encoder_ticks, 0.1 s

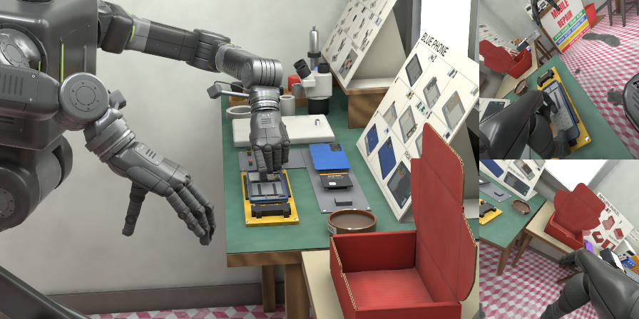R joints 41 110 -43 134 -111 42 -134, 375 -391 868, 0 0 -100, 100 0 0, 96, tips 15 -12 123, 21 106 124, 4 106 125, -13 107 122, -28 104 102. L joints 71 44 -74 107 82 -57 -21, 450 75 760, 0 0 -100, -21 98 0, 22, tips 16 -21 107, 17 -71 108, 6 -45 64, -10 -42 57, -22 -42 52. Torso joints 192. Base. Camera 649 -1332 1329, -16 92 -35, 99 15 -5
2510,3299,1560,3574,780,2530,529,96,15,-12,123,21,106,124,4,106,125,-13,107,122,-28,104,102,2850,2546,1205,3269,2984,1403,1810,22,16,-21,107,17,-71,108,6,-45,64,-10,-42,57,-22,-42,52,192,0,0,2048

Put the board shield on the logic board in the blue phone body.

2510,3299,1560,3574,780,2530,529,96,15,-12,123,21,106,124,4,106,125,-13,107,122,-28,104,102,2851,2545,1205,3268,2984,1403,1810,7,16,-24,106,18,-69,106,6,-45,64,-10,-42,57,-21,-41,53,192,0,0,2048
